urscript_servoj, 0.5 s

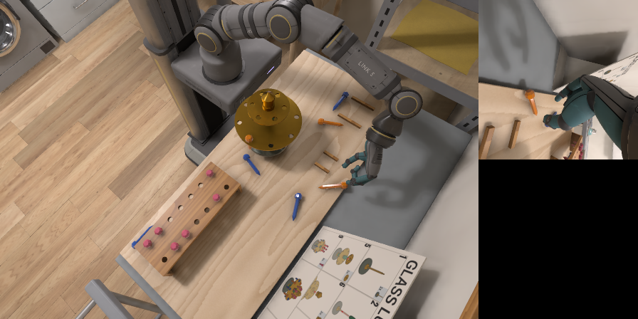R joints -10 53 -10 58 -40 72 48, 589 -92 91, -44 -37 -82, 72 -69 -8, 19, tips 13 17 104, 13 62 105, 5 36 62. Torso joints 524. Base. Camera 569 -425 804, -30 24 -92, 76 64 -8
servoj([-0.1719, 0.9223, -0.1797, 1.0156, -0.6916, 1.2507, 0.8413])
rq_move(194)
set_thumb([0.013, 0.017, 0.104])
set_index([0.013, 0.062, 0.105])
set_middle([0.005, 0.036, 0.062])
set_torso([0.524])
set_base([0.000, 0.000, 0.0000])

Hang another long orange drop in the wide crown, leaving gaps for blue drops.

servoj([-0.1873, 1.0508, -0.2134, 0.9004, -0.7096, 1.2690, 0.9415])
set_middle([0.005, 0.037, 0.061])
set_base([0.000, 0.000, 0.0001])
